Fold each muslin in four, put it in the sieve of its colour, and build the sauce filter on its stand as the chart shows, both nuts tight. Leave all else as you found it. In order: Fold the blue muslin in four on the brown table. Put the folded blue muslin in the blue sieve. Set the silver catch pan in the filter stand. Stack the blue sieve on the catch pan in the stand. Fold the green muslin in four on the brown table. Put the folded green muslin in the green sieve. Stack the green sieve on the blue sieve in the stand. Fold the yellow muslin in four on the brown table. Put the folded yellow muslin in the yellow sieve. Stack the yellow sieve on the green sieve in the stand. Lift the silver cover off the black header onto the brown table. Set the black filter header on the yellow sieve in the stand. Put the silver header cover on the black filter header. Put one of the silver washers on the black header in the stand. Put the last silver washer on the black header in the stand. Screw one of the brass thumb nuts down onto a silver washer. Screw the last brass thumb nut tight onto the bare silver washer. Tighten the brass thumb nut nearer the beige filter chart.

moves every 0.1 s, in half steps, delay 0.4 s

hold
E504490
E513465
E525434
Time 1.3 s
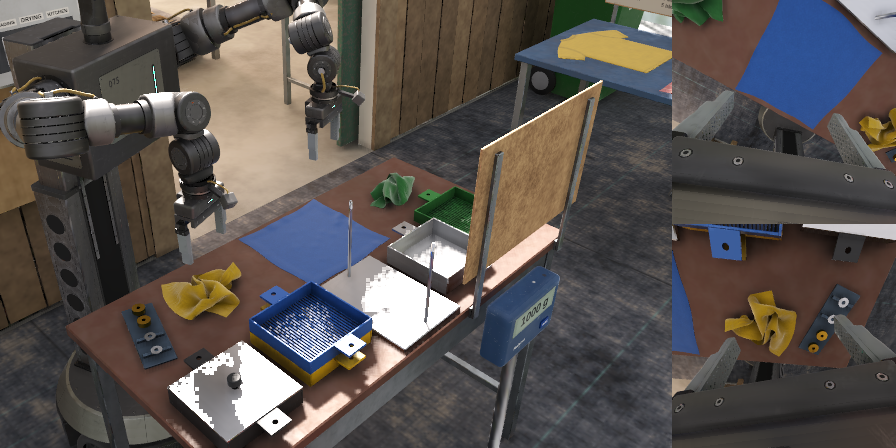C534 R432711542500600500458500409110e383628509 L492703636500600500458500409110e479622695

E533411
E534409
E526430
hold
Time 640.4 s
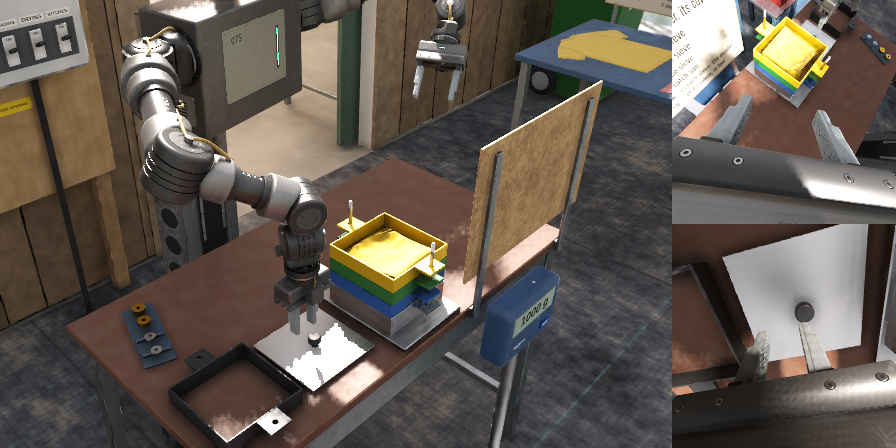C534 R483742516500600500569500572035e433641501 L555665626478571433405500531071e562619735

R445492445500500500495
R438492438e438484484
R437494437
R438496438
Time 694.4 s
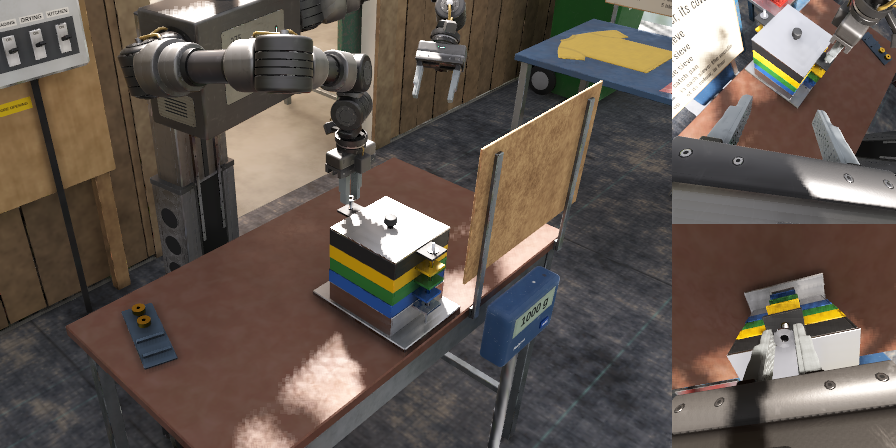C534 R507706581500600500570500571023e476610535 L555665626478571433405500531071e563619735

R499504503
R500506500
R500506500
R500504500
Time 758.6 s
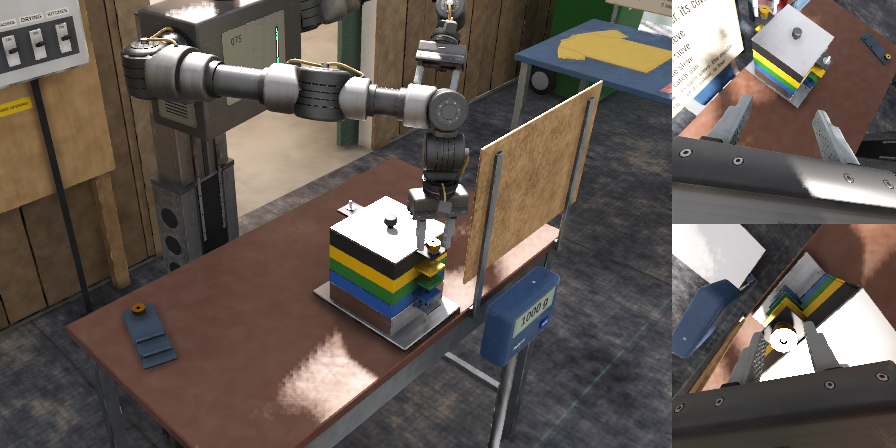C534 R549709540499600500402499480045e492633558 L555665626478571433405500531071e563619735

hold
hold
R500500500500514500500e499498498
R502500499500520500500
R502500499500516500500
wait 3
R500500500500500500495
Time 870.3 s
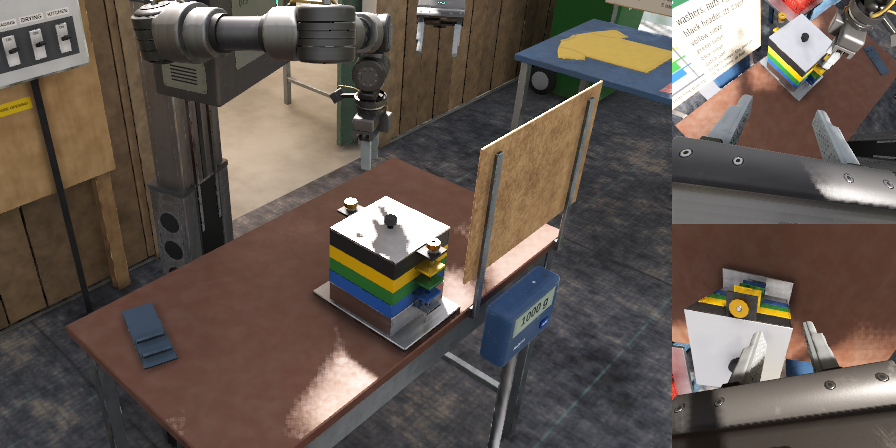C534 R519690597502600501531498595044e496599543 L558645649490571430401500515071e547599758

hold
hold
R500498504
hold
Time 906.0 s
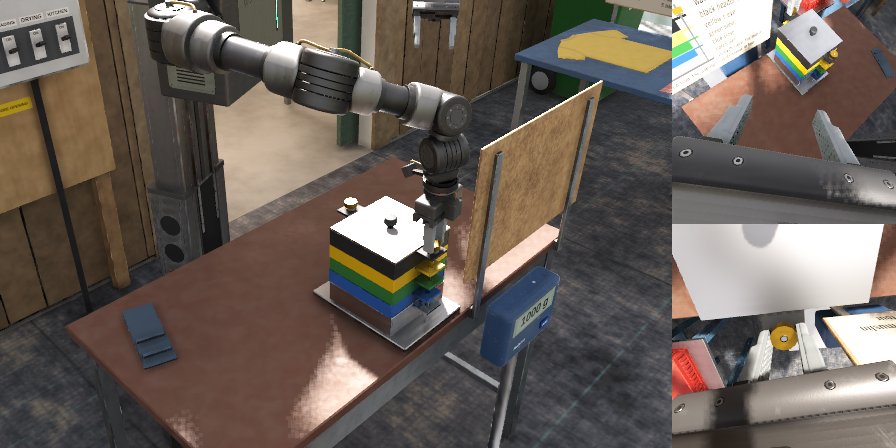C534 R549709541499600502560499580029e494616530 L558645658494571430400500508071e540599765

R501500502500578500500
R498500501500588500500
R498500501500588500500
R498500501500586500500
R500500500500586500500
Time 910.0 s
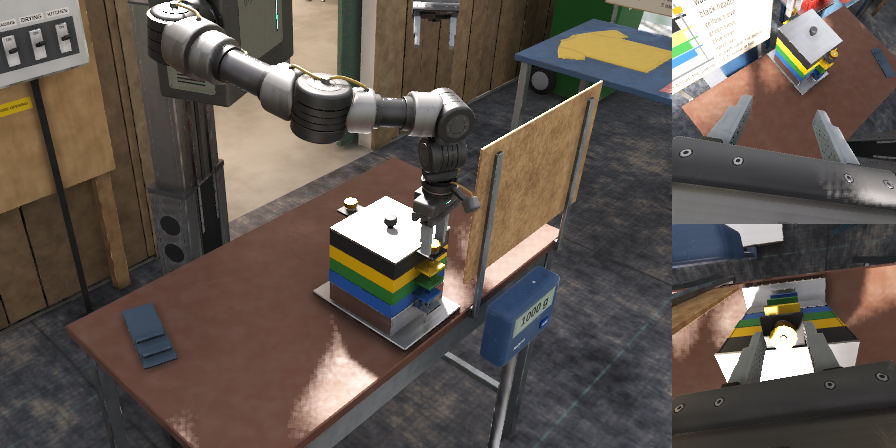C534 R549709541500600500439500421045e492627528 L558645658494571430400500508071e540600765

R500498500500404500500
R500498500499376498500
R501500502500368500500
R500500500500366500500
R500500500500368500500
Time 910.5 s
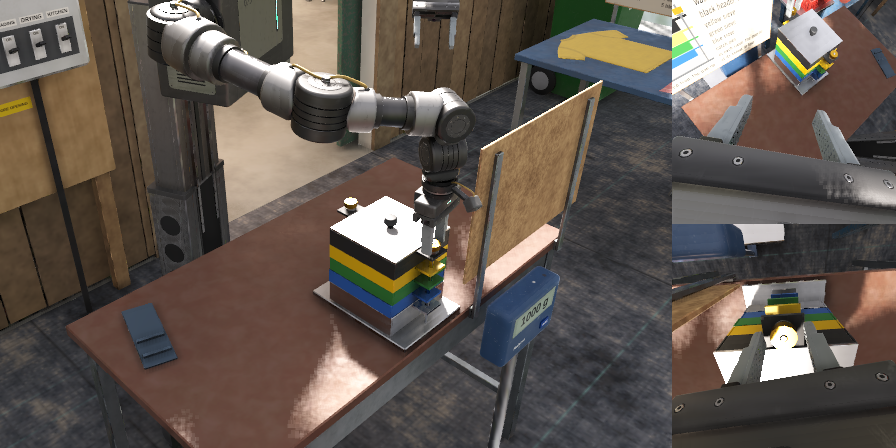C534 R549709541500600501449500414045e492627529 L558645658494571430400500508071e540599765

R499500498500370500500
R502500499499368498500
R500500500502368499500
R500498500502368499500
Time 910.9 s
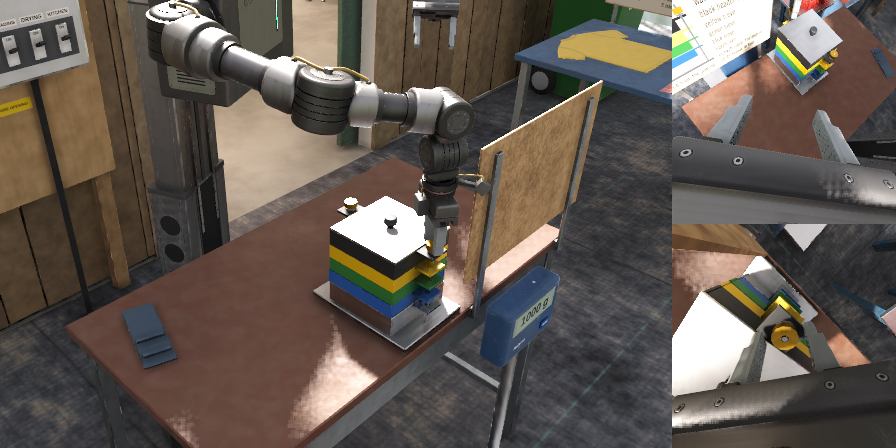C534 R549709541500600500532500405045e493623529 L558645658494571430400500508071e540599765

R498498501500368500500
R500500500499368498500
R500500500499368498500
R499500498499378498500
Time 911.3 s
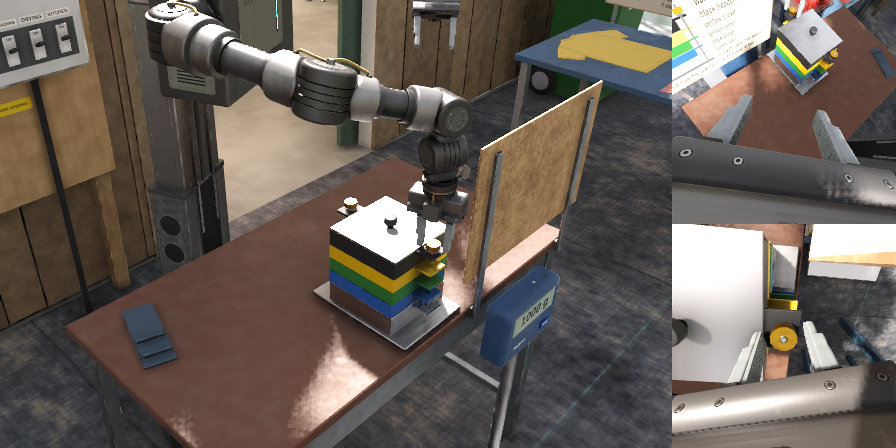C534 R549709541500600501594500466045e493619529 L558645658494571430400500508071e540599765

R497498499500418500500
R498500501500464500500
R500500500
hold
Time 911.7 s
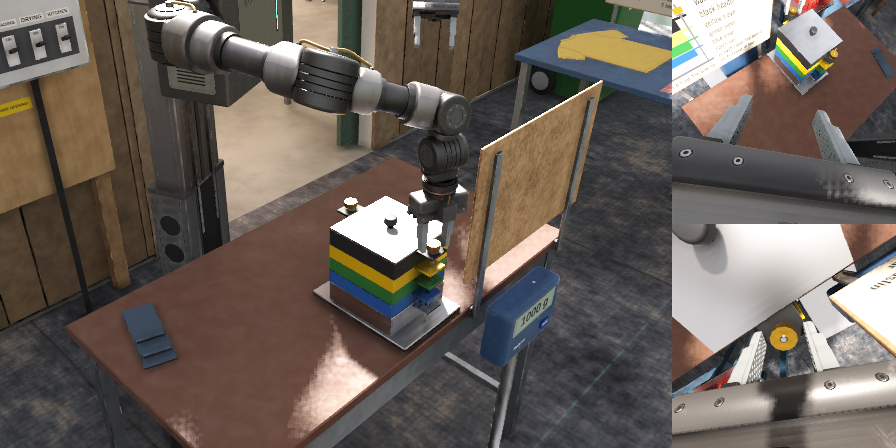C534 R549709541500600501586500552045e494615530 L558645658494571430400500508071e540599765

hold
hold
R500500500500500500495
hold
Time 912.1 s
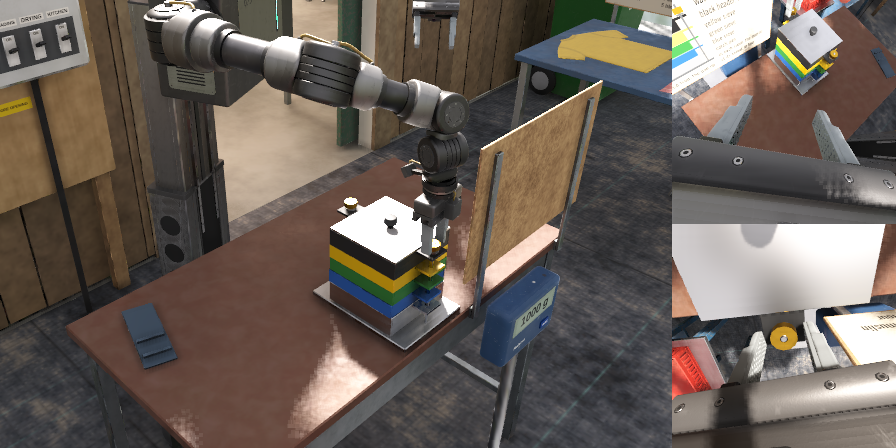C534 R549709541500600500561500579045e495613530 L558645658494571430400500508071e540599765

hold
R500498500500500500495
R500498500500500500495
R500500500500500500495
R500500500500500500495
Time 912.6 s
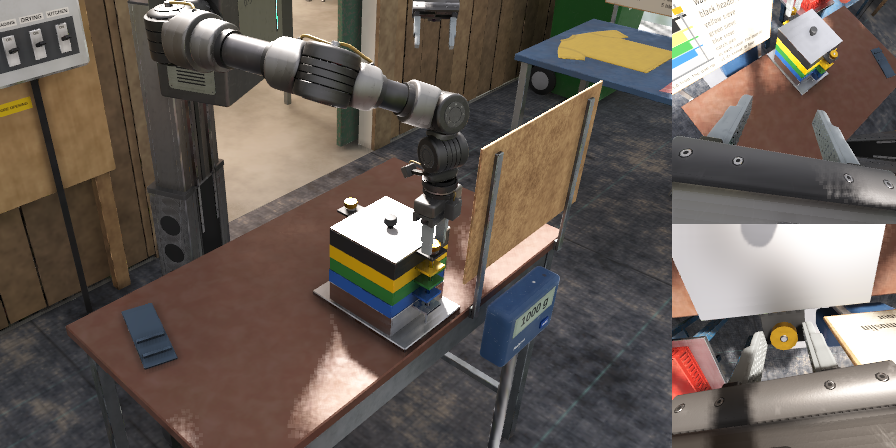C534 R549709541500600500561500579040e495613530 L558645658494571430400500508071e540599765

R500500500500500500495
R500500500500500500495
hold
R500500500500500500495
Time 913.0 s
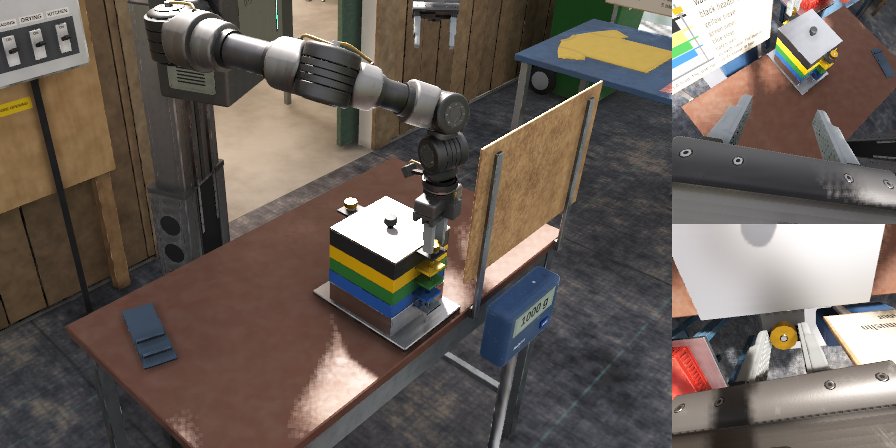C534 R549709541500600500561500579030e495613530 L558645658494571430400500508071e540599765

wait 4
R500500500500518500500
R500500500500550500500
R500500500500576500500
R500500500500586500500
R500498500500588500500
R498498501500588500500
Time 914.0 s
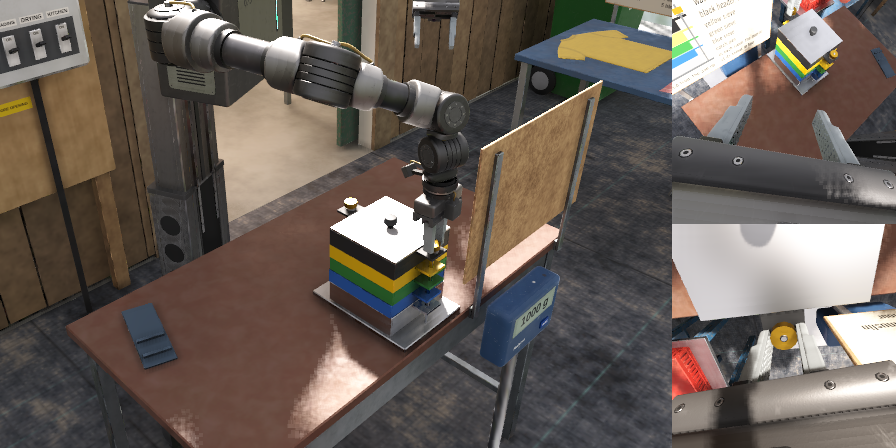C534 R549709541500600500563500577029e495613530 L558645658494571430400500508071e540599765

R498498501500588500500
R498498501500588500500
R500498500500588500500
R500498500501588502500
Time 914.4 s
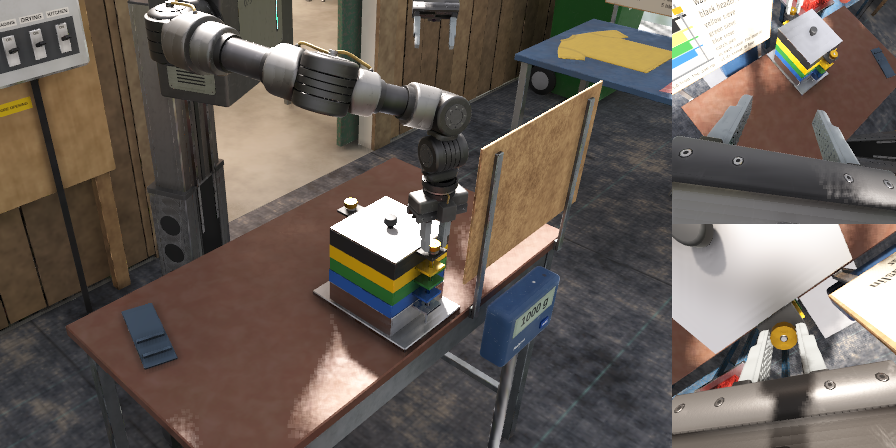C534 R549709541500600500594500533029e494617529 L558645658494571430400500508071e540599765

R500498500501588502500
R500498500500588500500
R500498500500588500500
R498498501500588500500
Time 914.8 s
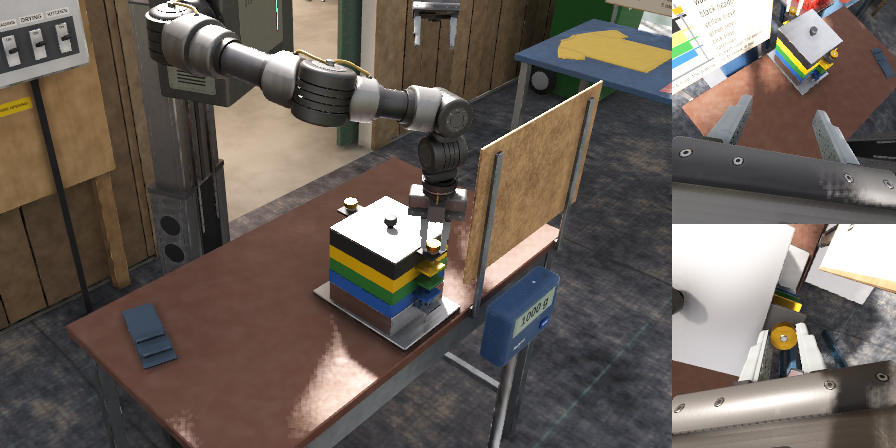C534 R549709541500600500597500474029e493621528 L558645658494571430400500508071e540599765

R498498501500588500500
R500498500500588500500
R500498500500588500500
R500498500500586500500
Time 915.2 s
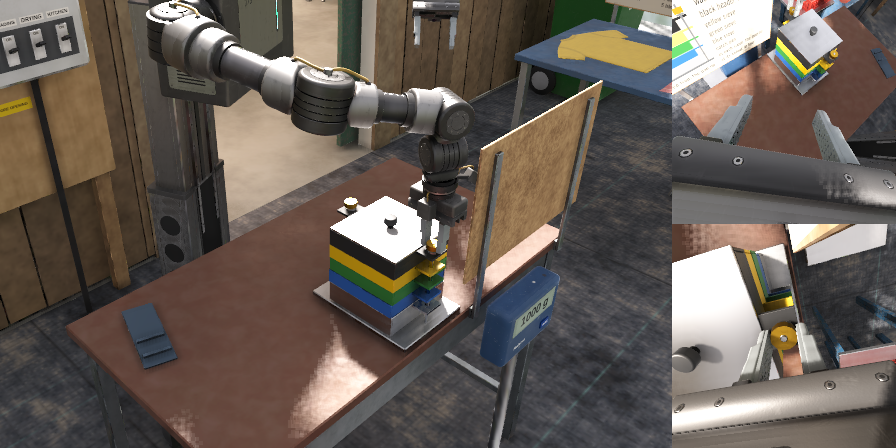C534 R549710541500600500565500424029e493624529 L558645658494571430400500508071e540599765

R498498501500588500500
R498498501500588500500
R498498501500588500500
R498498501500568500500
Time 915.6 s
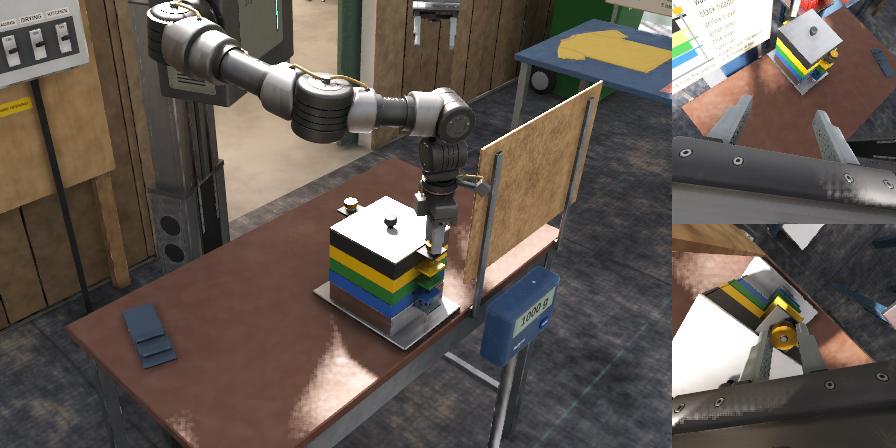C534 R549710541500600500511500401029e492628529 L558645658494571430400500508071e540599765

R498498501500538500500
hold
hold
hold
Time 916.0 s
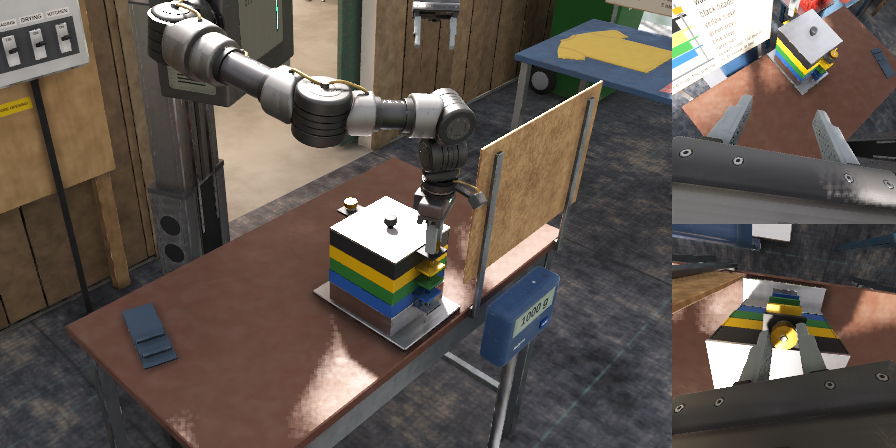C534 R549710541500600500453500412029e492629529 L558645658494571430400500508071e540599765

R498500501500500500516
hold
hold
hold
hold
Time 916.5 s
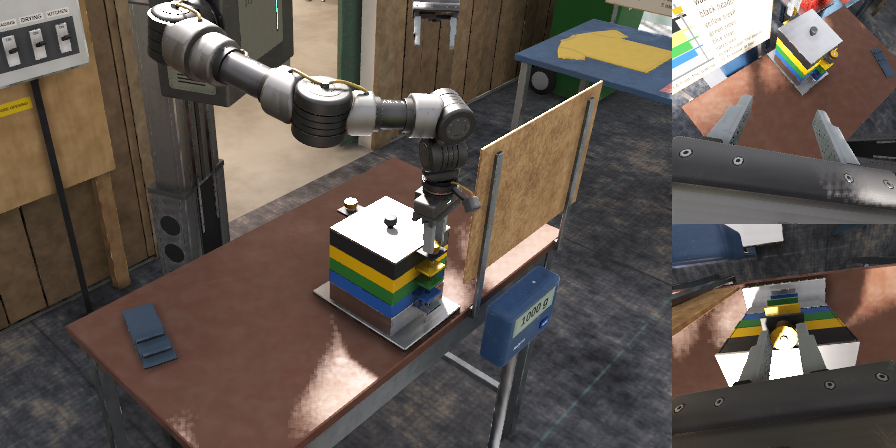C534 R549710541500600500439500421029e492629529 L558645658494571430400500508071e540599765

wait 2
R502498499500474500500
R502498499500426500500
R500498500500386500500
R498500501500370500500
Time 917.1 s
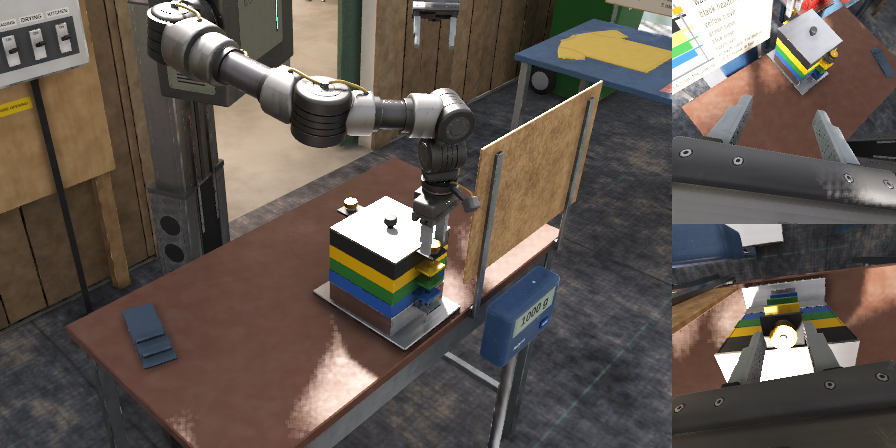C534 R549710541500600500439500421045e492629529 L558645658494571430400500508071e540599765

R500500500499368498500
R500500500499368498500
R500500500500370500500
R499498498500368500500
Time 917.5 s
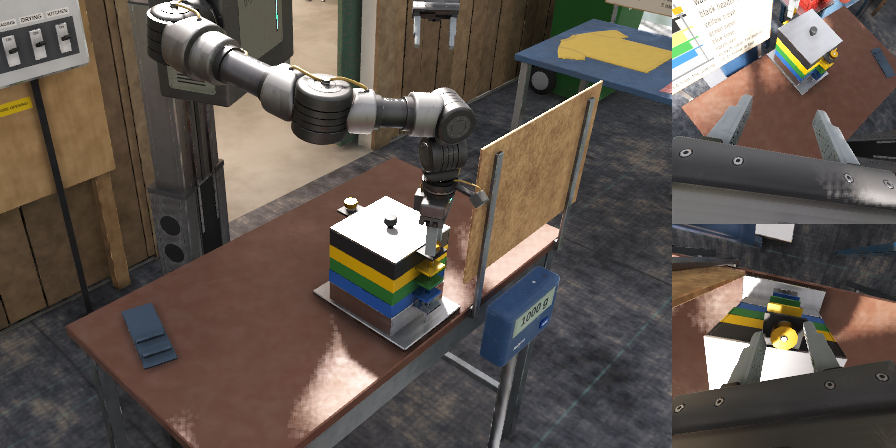C534 R549710541500600500477500403045e492628529 L558645658494571430400500508071e540599765

R500500500500368500500
R500500500500368500500
R501500502500368500500
R500498500500368500500
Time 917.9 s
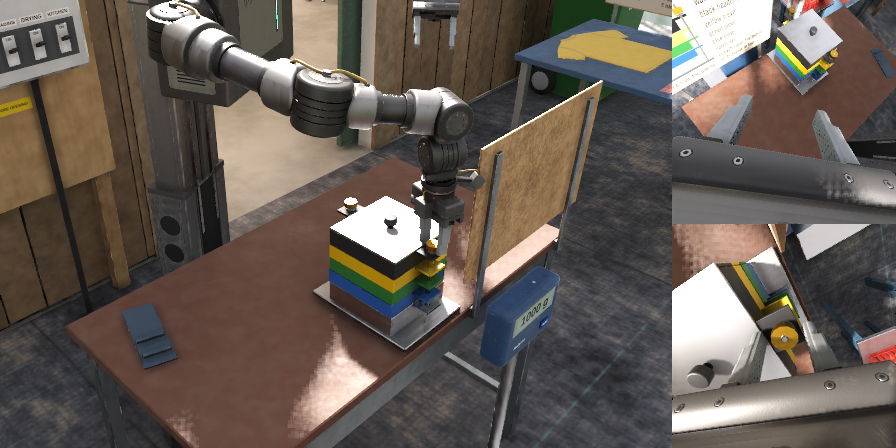C534 R549710541500600500561500421045e492624528 L558645658494571430400500508071e540599765

R500498500501368497500
R500500500501368497500
R500500500500394500500
R500500500500442500500
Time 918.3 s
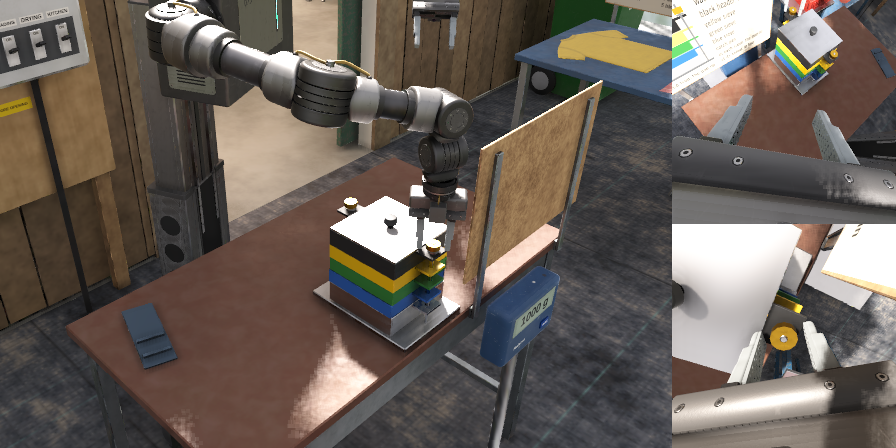C534 R549710541500600501600500499045e493620529 L558645658494571430400500508071e540599765

R500498500500482500500
hold
hold
hold
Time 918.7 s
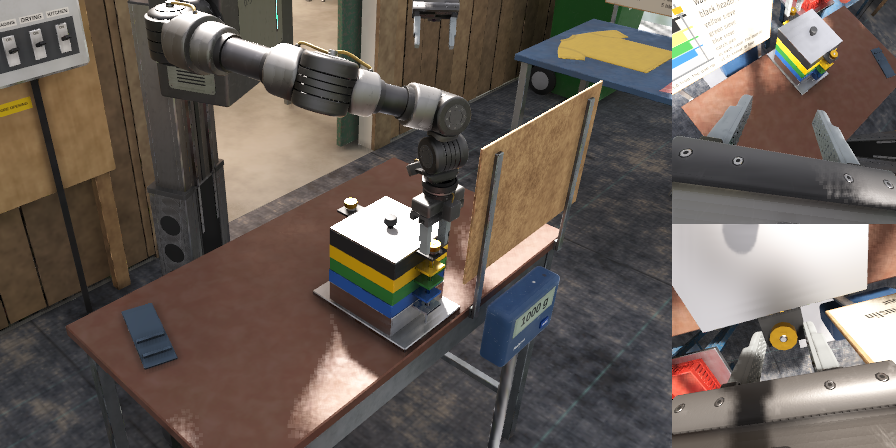C534 R549710541500600501567499574045e494616530 L558645658494571430400500508071e540599765

R497500499500500500495
hold
R500500500500500500495
R500500500500500500495
R500500500500500500495
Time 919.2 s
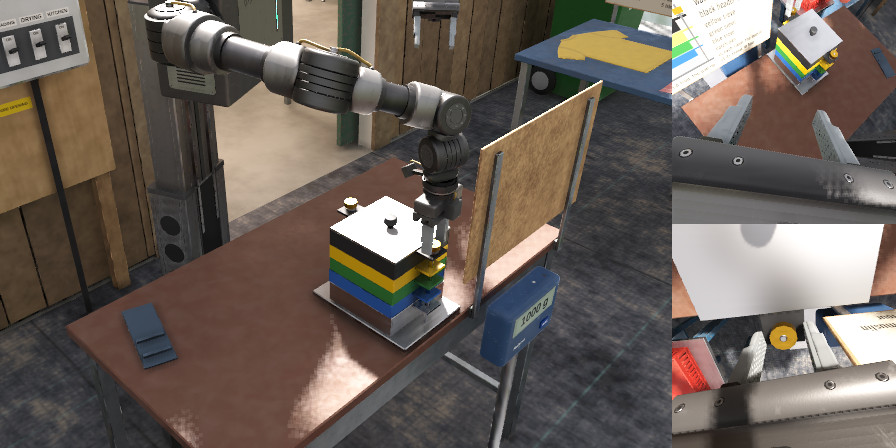C534 R549709541500600501561499579045e494615530 L558645658494571430400500508071e540599765

R500500500500500500495
R500500500500500500495
R500500500500500500495
hold
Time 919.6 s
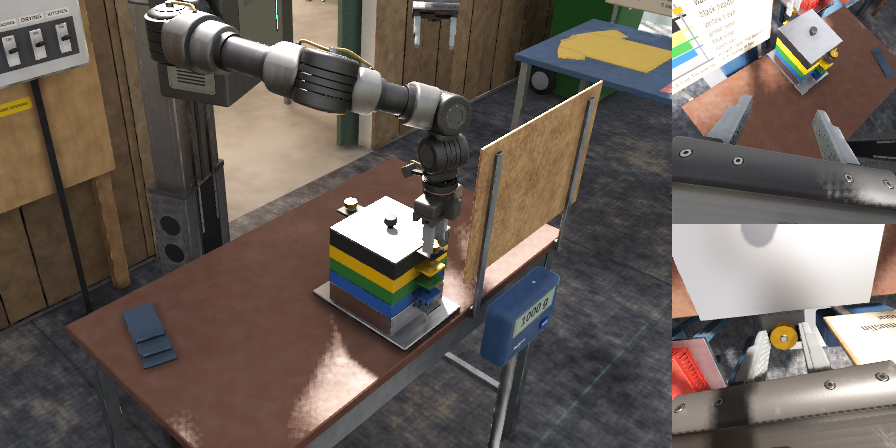C534 R549709541500600501561499579035e494615530 L558645658494571430400500508071e540599765

R500500500500500500495
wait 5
R498500501500516500500
R498500501500546500500
R498500501500572500500
R500500500500582500500
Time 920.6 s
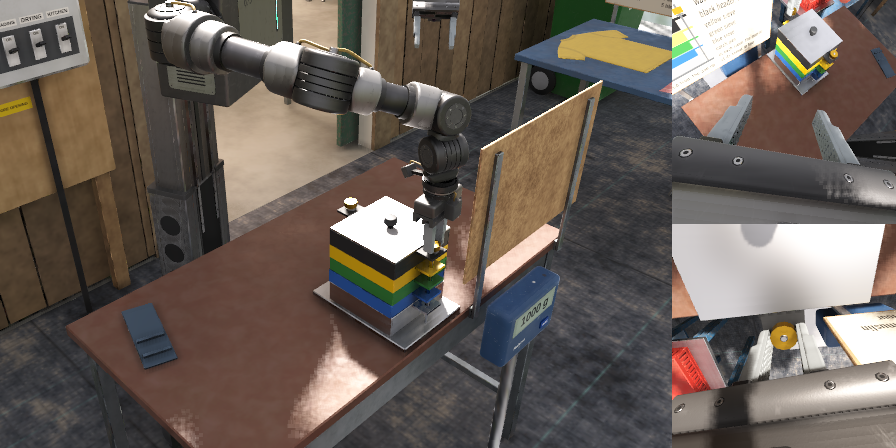C534 R549709541500600501561499579029e494616530 L558645658494571430400500508071e540599765

R500500500500582500500
R500500500500582500500
R500500500500582500500
R500500500500584500500
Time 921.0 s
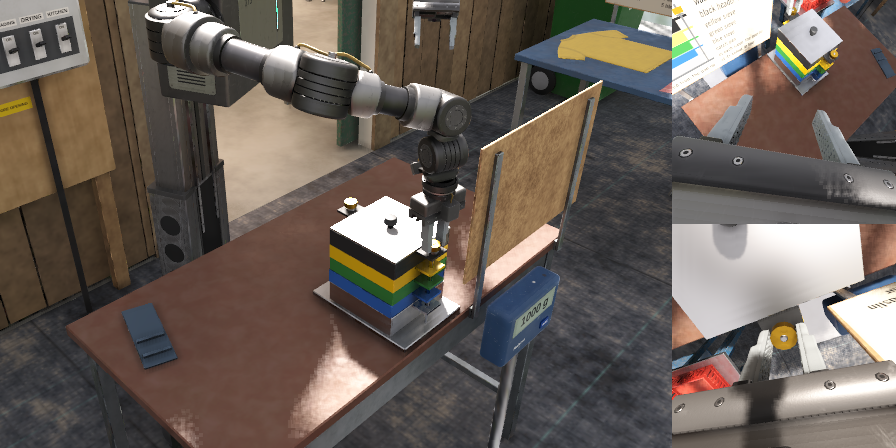C534 R549709541500600501583499555029e493617529 L558645658494571430400500508071e540599765

R500500500500584500500
R500500500500584500500
R500500500500582500505
R500500500502582499500
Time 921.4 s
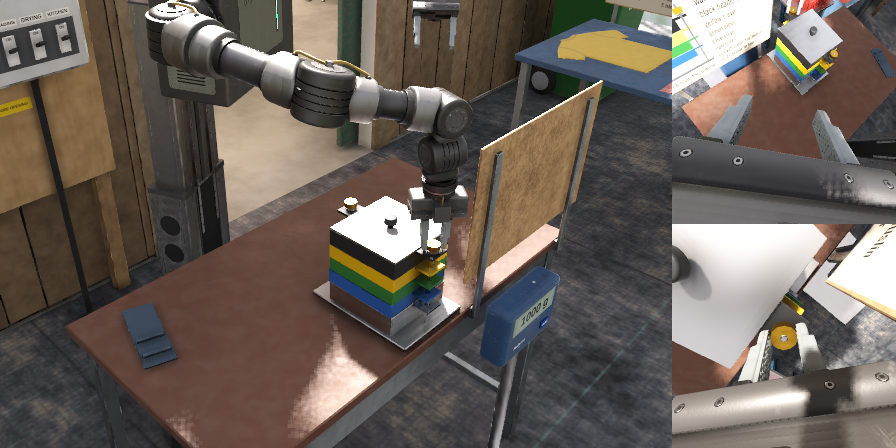C534 R549709541500600500600500503029e493621528 L558645658494571430400500508071e540599765

R500500500500472500505
hold
hold
hold
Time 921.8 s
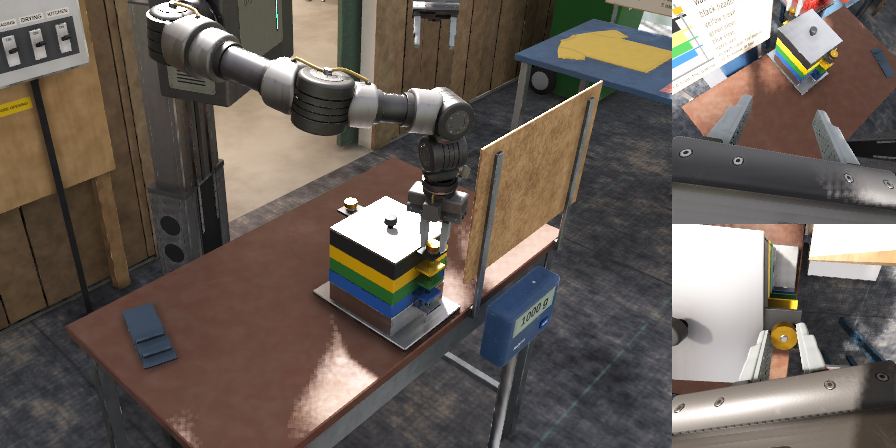C534 R549709541500600500586500450029e493624529 L558645658494571430400500508071e540599765

hold
R500500500500500500515
hold
hold
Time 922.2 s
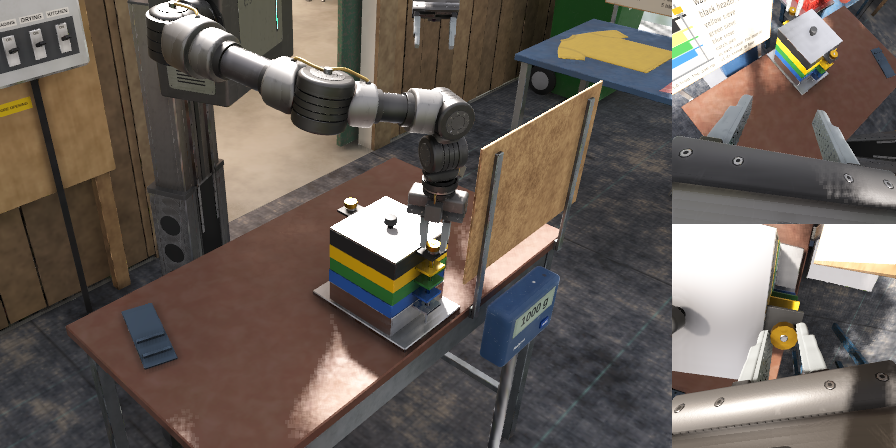C534 R549709541500600500594500466029e493624529 L558645658494571430400500508071e540599765

hold
hold
hold
hold
R500500500500480500500
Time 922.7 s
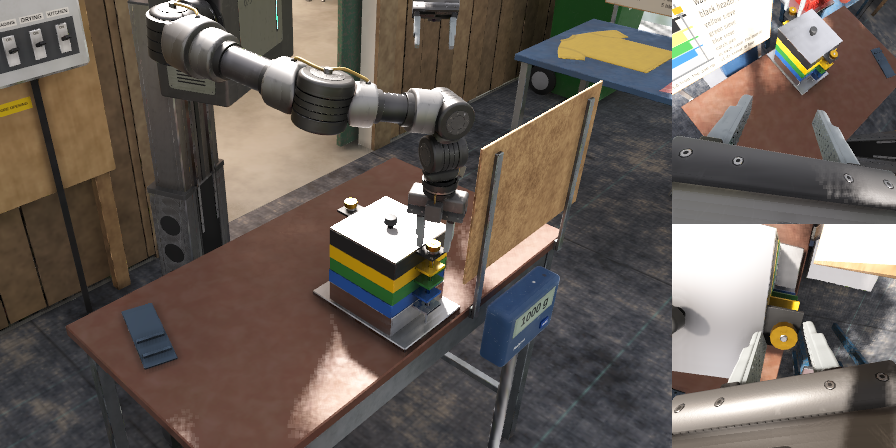C534 R549709541500600500594500466044e493624529 L558645658494571430400500508071e540599765

R500500500500442500500
R500498500500412500500
R498498501500400500500
R498500501500418500500
R498500501500454500500
hold
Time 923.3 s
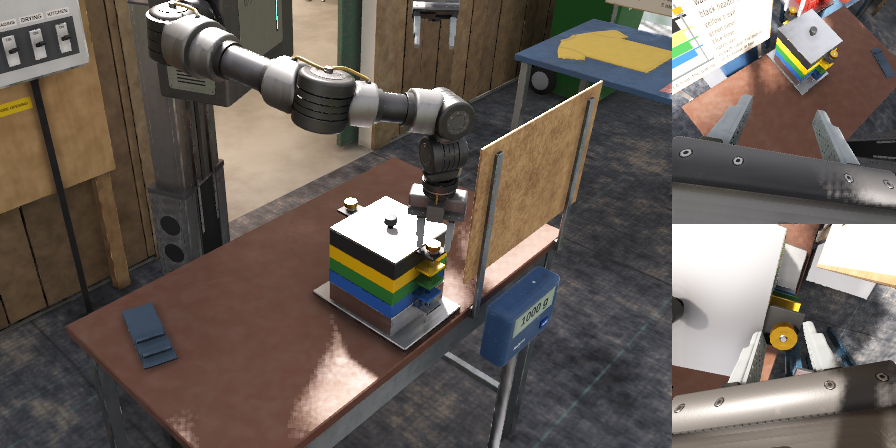C534 R549710541500600500598500482044e493623529 L558645658494571430400500508071e540599765

hold
hold
R500500500
hold
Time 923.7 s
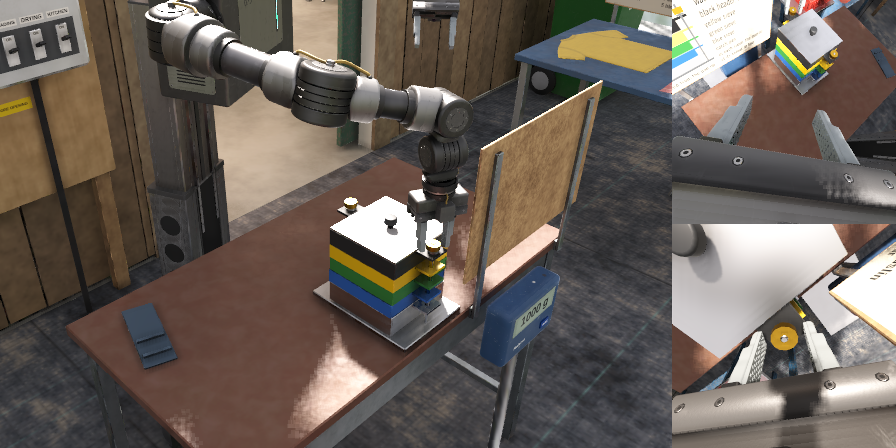C534 R549710541500600500594500534044e493621529 L558645658494571430400500508071e540599765

hold
R500500500500500500460
R500500500500500500460
R500500500500500500460
R500500500500500500462
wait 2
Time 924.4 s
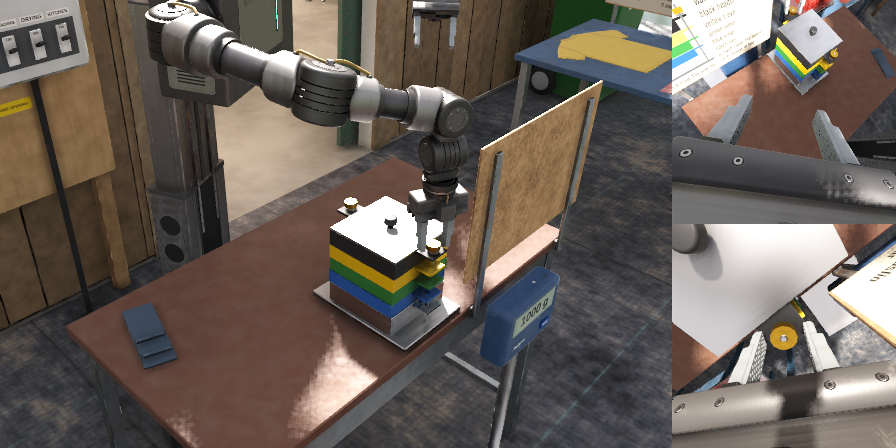C534 R549709541500600500594500535044e493621529 L558645658494571430400500508071e540599765

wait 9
R500500500500506500500
R500500500500514500500
R500500500500522500500
R500500500500526500500
R500500500500526500500
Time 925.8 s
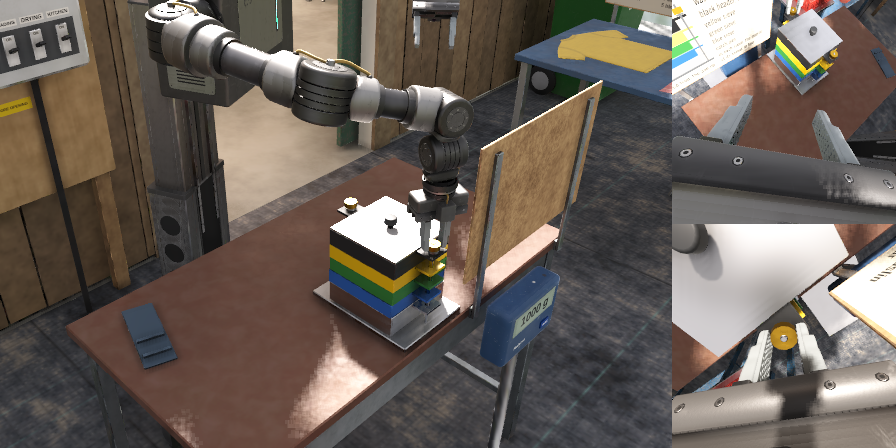C534 R549709541500600500594500535029e493621529 L558645658494571430400500508071e540599765

R500500500500526500500
R500500500500524500500
R500500500500524500500
R500500500500524500500
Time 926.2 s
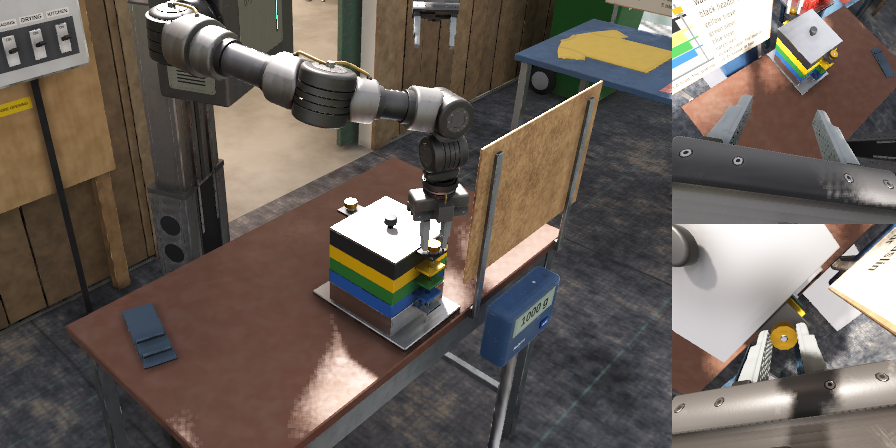C534 R549709541500600500598500522029e493621529 L558645658494571430400500508071e540599765

R500500500500524500500
R500500500500526500500
R500500500500526500500
R500500500500524500500
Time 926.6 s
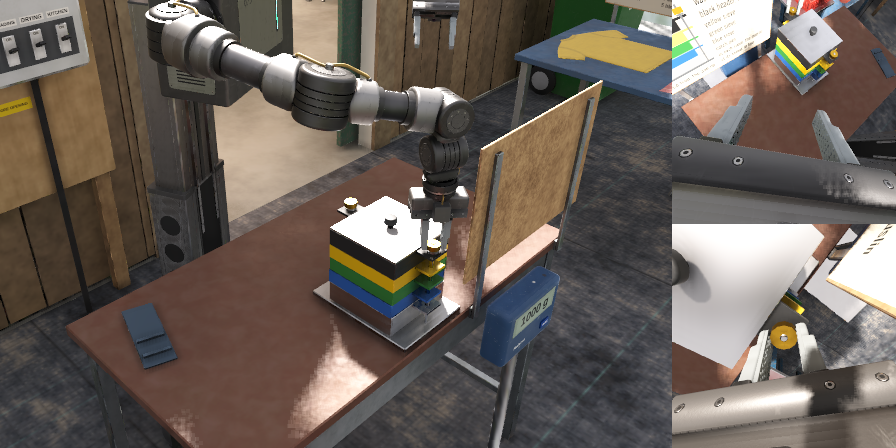C534 R549709541500600500600500506029e493622529 L558645658494571430400500508071e540599765

R500500500500518500500
R500500500500514500500
R500500500500512500500
R500500500500498500500
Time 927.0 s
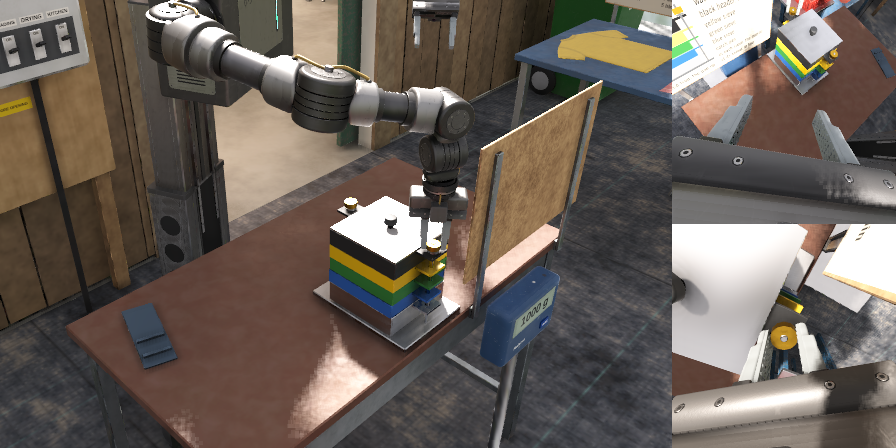C534 R549709541500600500600500490029e493623529 L558645658494571430400500508071e540599765

hold
hold
hold
hold
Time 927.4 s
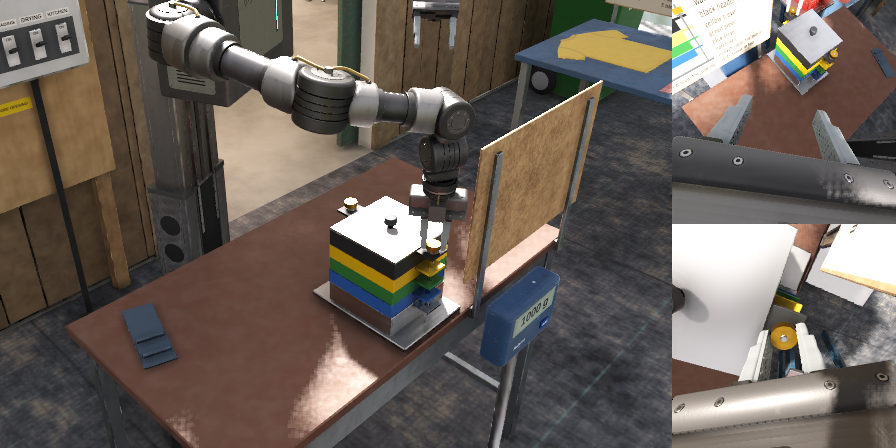C534 R549709541500600500599500483029e493624529 L558645658494571430400500508071e540599765

R500500500500500500516
hold
hold
hold
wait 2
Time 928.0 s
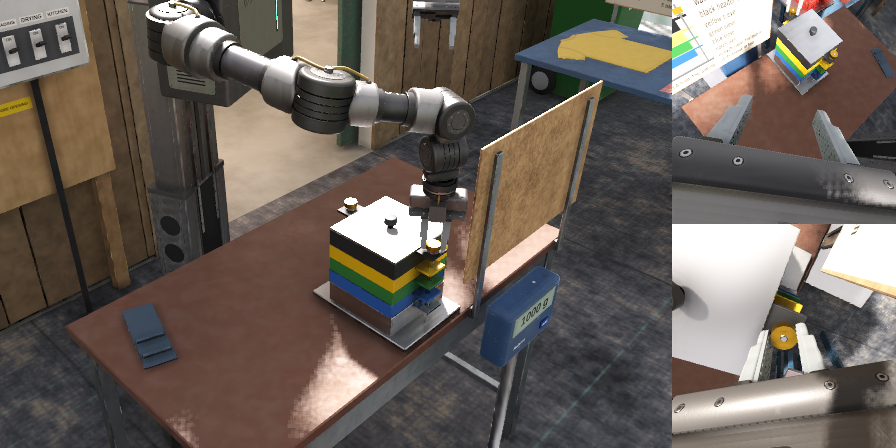C534 R549709541500600500599500485031e493623529 L558645658494571430400500508071e540599765

R500494500
R500486500e499486498
R500476500e497470497
R496468501500498500500e496458495
R490460508500492500500e495454491
R482458515500484500500e491450486
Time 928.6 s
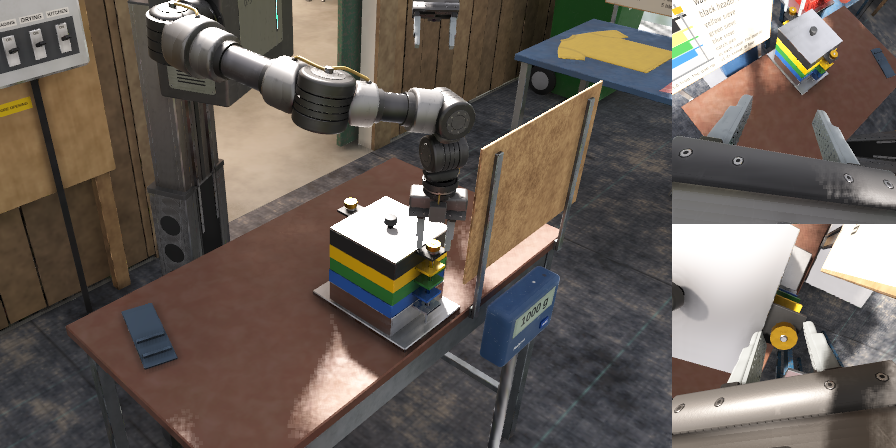C534 R549709541500600500599501485045e493623529 L558645658494571430400500508071e540599765

R471466526500478500500e485452482
R464478535500472500500e486458486
R456490542500468500500e487466488
R451496546500466500500
